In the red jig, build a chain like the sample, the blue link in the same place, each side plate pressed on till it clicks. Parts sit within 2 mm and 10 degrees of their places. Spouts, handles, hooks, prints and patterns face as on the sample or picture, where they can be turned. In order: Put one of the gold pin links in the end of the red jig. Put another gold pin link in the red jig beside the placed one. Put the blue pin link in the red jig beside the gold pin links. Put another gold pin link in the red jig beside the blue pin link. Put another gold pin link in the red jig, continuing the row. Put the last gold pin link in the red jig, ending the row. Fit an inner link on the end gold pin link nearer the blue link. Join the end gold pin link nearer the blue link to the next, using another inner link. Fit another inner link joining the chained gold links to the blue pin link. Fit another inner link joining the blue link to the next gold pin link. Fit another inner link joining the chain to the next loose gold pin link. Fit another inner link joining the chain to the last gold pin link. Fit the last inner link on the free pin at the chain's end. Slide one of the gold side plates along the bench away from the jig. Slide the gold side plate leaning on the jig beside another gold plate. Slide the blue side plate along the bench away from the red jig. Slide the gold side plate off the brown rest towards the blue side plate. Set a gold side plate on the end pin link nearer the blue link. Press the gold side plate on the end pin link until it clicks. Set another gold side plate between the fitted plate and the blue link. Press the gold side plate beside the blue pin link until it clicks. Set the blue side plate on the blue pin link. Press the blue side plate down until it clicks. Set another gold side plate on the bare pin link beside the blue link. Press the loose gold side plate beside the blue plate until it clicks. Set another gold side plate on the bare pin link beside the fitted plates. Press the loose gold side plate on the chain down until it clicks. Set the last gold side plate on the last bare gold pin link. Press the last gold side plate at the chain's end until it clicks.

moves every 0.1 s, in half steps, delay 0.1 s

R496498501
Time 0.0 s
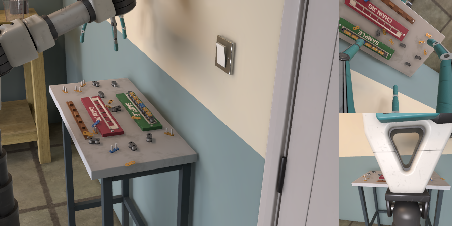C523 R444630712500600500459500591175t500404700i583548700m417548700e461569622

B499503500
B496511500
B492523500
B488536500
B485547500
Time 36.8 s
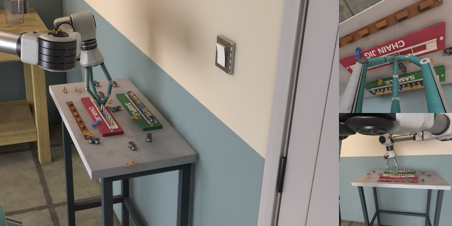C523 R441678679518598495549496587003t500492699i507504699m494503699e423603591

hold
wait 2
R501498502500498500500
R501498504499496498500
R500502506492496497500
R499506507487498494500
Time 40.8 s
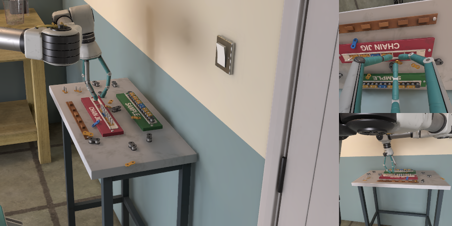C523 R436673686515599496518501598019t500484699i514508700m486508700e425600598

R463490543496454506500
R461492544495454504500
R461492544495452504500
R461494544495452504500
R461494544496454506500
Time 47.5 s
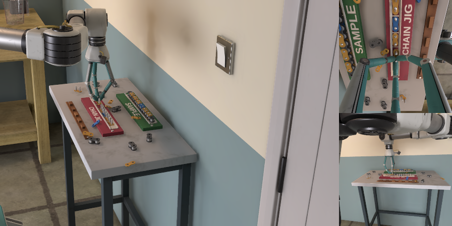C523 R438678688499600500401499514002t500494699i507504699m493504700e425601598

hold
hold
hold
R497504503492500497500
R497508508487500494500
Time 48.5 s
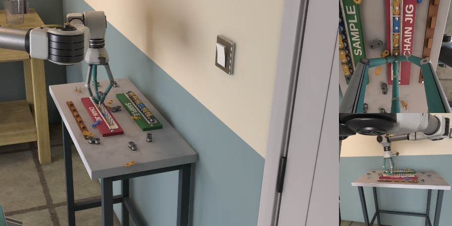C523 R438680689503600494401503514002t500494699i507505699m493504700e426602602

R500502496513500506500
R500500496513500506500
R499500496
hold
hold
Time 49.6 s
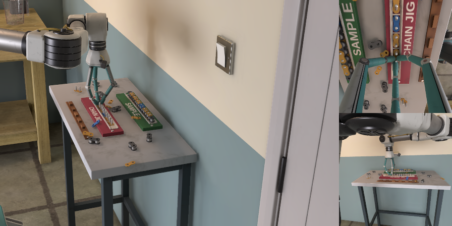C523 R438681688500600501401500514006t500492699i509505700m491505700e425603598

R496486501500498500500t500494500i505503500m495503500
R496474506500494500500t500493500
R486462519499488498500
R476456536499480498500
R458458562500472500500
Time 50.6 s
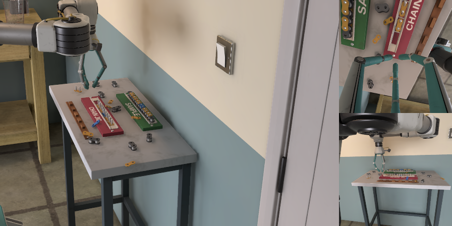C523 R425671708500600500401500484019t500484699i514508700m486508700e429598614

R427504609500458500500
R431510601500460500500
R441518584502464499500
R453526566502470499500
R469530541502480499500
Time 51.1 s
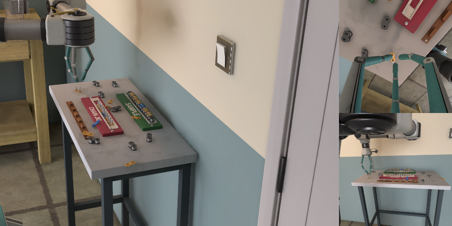C523 R411674730500600500411500454019t500484699i514508700m486508700e429600640

R483530522500488500500
R493520509
hold
hold
hold
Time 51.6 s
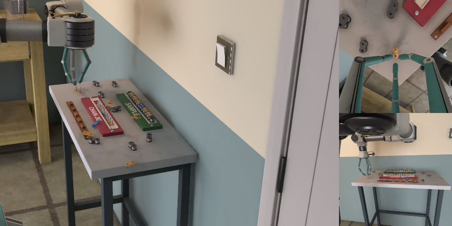C523 R409678733500600500414500449019t500484699i514508700m486508700e428603643

R497508499t500502500i498498500m502499500
R500516500502498499500t500504499i495497498m506496498
R500524500t500502500i498499500m502499500
R498524501
R498520501500500500500
R498512501
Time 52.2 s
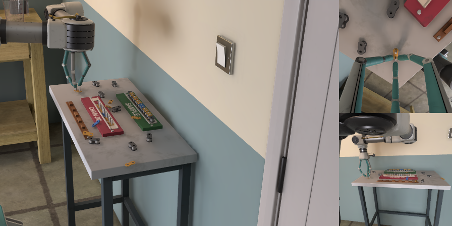C523 R409682733500600501414500449013t500487699i511507699m489506700e428605643

R498506501
hold
hold
R496498501
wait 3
Rt500503500i498498500m503498500
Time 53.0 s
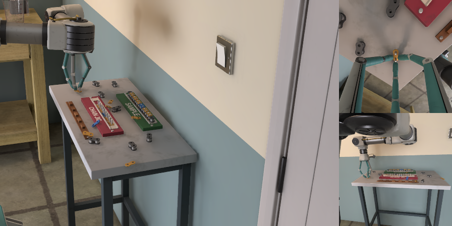C523 R409683733500600501414500449014t500487699i511507700m489506700e428606643

Rt500505500i496497500m505497500
Rt500505500i496497500
Rt500505500i496498500m505497500
Rt500505500i495498500m505497500
Rt500503499i496498498m505497498
Rt500503498i494496497m506497497
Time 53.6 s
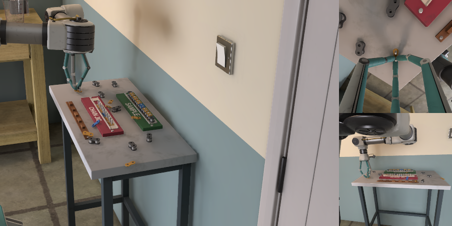C523 R409683733500600501414500449003t500493700i508505701m494504701e428606643

R498488501500502500500
R497476499500504500500e502482495
R503458492500510500500i494497498
R510448483500518500500
R526444462500528500500
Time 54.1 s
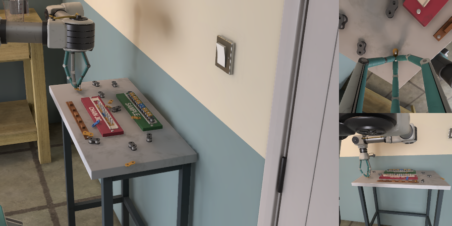C523 R409681732500600501413500451003t500492699i508504700m494503700e428604642

R539450441500536500500
R551462423500542500500
R559474411498544501500
R564488407498546501500
R564496407498544501500e495494401
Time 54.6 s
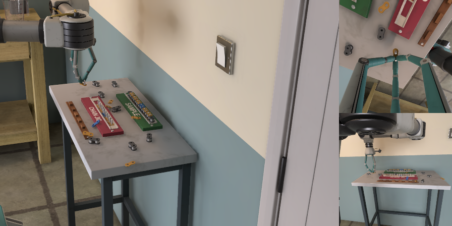C523 R419671718500600501403500477003t500492699i508504700m494503700e430599624

R562504408497544499500
R556510415497540499500
R547520429499536498500
R536528445499530498500
R521530466499522498500
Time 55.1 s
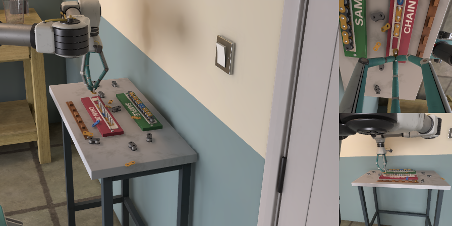C523 R431673702500600500400500504003t500492699i508504700m494503700e428599610

R510528483
R503518497500506500500
hold
hold
R496498501
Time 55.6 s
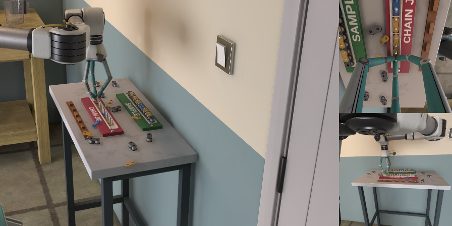C523 R434678697500600500401500515003t500492699i508504700m494503700e427602606

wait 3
R495498504
R494498507
R494502507492500497500
R494506507487500494500
R496508506487500494500
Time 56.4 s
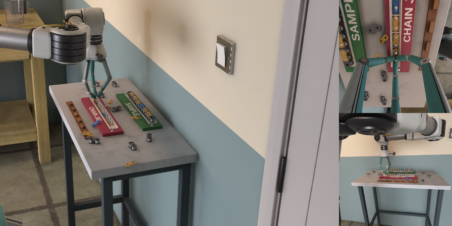C523 R434679698501600499401501514003t500492699i508504700m494503700e428602608

R495508504
R497504503
R496502501
R497502499507500501500
R499502496513500506500
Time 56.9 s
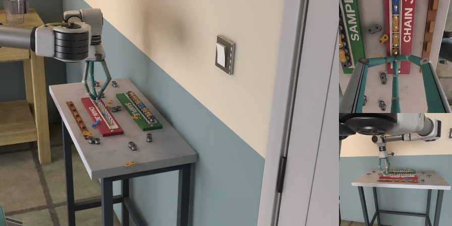C523 R434680698503600494401504514003t500492699i508504700m494503700e428603611

hold
R499500496508500503500
hold
hold
hold
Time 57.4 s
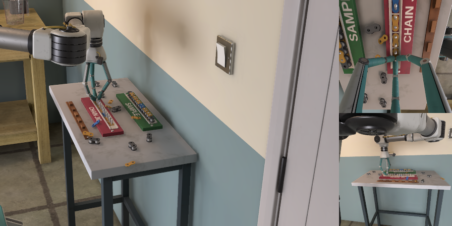C523 R434681698500600500401500515002t500492699i508504700m494503700e427604606

R498498501t500503499i496497498m503498498
R498496501t500501500i499499500m501499500
Rt500499500i501500500m500501500
Ri501501500m499501500
Rt500498500i502501500m499501500
R496496501t500497500i502502500m498501500
R497486503500502500500t500494500i505503500m494503500
R499474507500504500500t500489500i508505500m489506500
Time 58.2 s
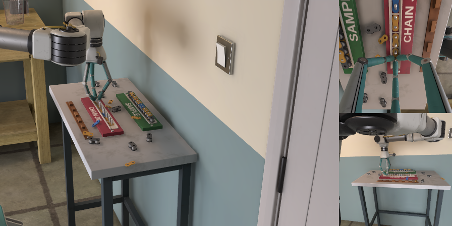C523 R434680698500600500401500515009t500489699i510506700m492505700e427604606

R503466525500510500500t500486500i512507500m486508500
R508462546500516500500e509478544
R515468576500522500500
R524474598500528500500
R527482616500532500500
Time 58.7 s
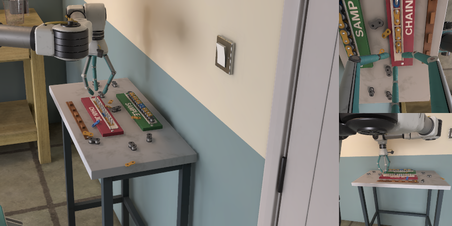C523 R436674706500600500403500524040t500474699i523513700m477513700e429600617

R530490624499534498500
R530496628499536498500
R531500630499536498500e489500634
R529504626500534500500e481500630
R525510617502532499500
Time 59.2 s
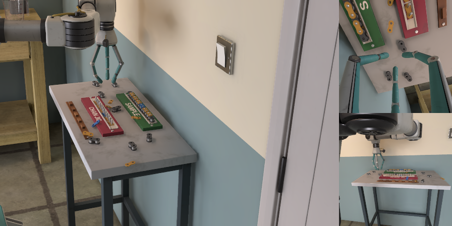C523 R443673732499600499412500548040t500473699i523513700m477513700e428600645

R522518599502528499500
R516526578501524497500
R511530549501516497500
R504528526501510497500
R501518508
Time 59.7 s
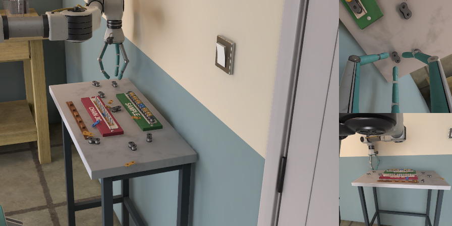C523 R447678750499600499422500563040t500473699i523513700m477513700e423603661

hold
hold
hold
R497506499t500503500i497498500m503498500
R497514499t500505500i495497500m505497500
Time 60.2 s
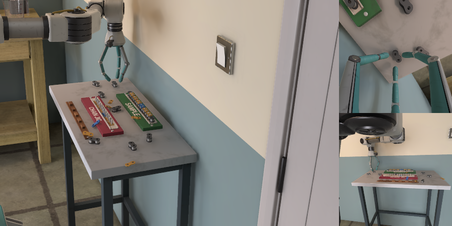C523 R447680750500600500423500563039t500474699i523513700m477513700e423603661

R497522499t500505500i495497500m505497500
R498522501t500505500i495497500m505497500
R498516501t500505500i495497500m505497500
R498510501t500505500i495497500m505497500
Rt500505500i495497500m505497500
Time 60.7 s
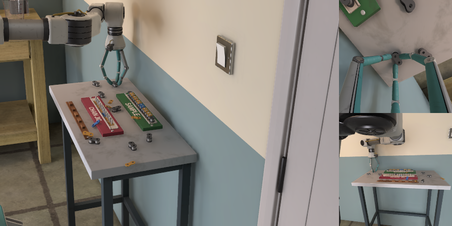C523 R447684750500600500423500563023t500482699i516508700m485508700e423606661

Rt500501500i496498499m503499499
Rt500503499i493496497m506498498
R496500501i492496497
Ri493497497
Ri494497498m506499498
Rm506500498
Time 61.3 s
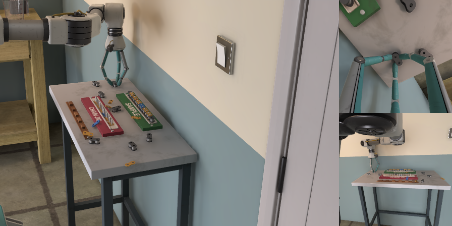C523 R447684750500600500423500563019t500484699i515508700m486506700e423606661

Ri494496498
hold
R498496501
R497486499
R497472497
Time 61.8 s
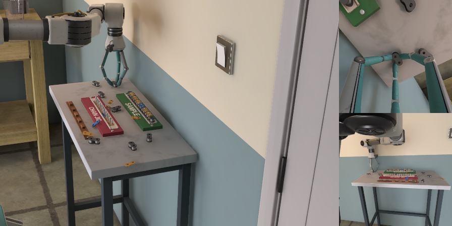C523 R447684750500600500423500563019t500484699i515508700m487507699e423606661

R498452484
R499440466e514466466
R504436434e523462433
R506440403
R507452379
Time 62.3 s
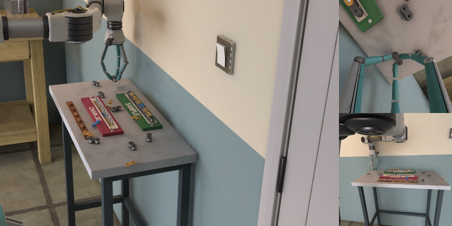C523 R448675743500600500423500563019t500484699i515508700m487507699e427600651

R508464365
R509474361i493497498m504500499
R508480359498498501500e505490367
R508486359e496492368
R508492359e488494369
